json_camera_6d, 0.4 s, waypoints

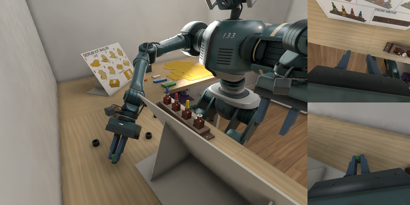R -130 179 518, -28 93 -22, -91 -18 38, 12. L 305 55 405, 4 87 49, -49 -41 77, 47. Base. Camera 454, -4 -87 -49
{"right": {"position": [-0.130, 0.179, 0.518], "rotation": [-0.314, -0.306, -0.899, -0.907, -0.184, 0.379], "gripper": 0.012}, "left": {"position": [0.305, 0.055, 0.405], "rotation": [-0.869, 0.269, -0.416, -0.494, -0.409, 0.767], "gripper": 0.047}, "base": [0.000, 0.000, 0.000]}

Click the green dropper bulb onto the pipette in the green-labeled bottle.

{"right": {"position": [-0.069, 0.074, 0.587], "rotation": [-0.139, -0.285, -0.948, -0.985, -0.054, 0.161], "gripper": 0.000}, "left": {"position": [0.305, 0.055, 0.405], "rotation": [-0.869, 0.269, -0.416, -0.494, -0.408, 0.767], "gripper": 0.047}, "base": [0.000, 0.000, 0.000]}
